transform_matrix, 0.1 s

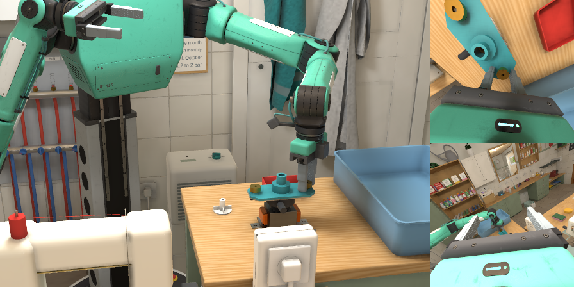R 500 -167 504, 73 68 -7, 67 -72 -17, 110. L 676 204 109, 0 -1 -100, -42 91 -1, 36. Base. Camera 1683 -672 733, -79 48 -37, 52 85 0
right matrix: 0.170 0.667 0.725 0.500 -0.078 -0.725 0.685 -0.167 0.982 -0.173 -0.071 0.504; gripper: 0.110
left matrix: -0.906 -0.424 0.003 0.676 -0.424 0.906 -0.008 0.204 0.000 -0.009 -1.000 0.109; gripper: 0.036
base: 0.000 0.000 0.000

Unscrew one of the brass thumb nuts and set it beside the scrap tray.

right matrix: 0.171 0.667 0.725 0.500 -0.077 -0.725 0.685 -0.167 0.982 -0.173 -0.072 0.504
left matrix: -0.734 -0.680 0.004 0.676 -0.680 0.734 -0.006 0.204 0.001 -0.008 -1.000 0.109; gripper: 0.000
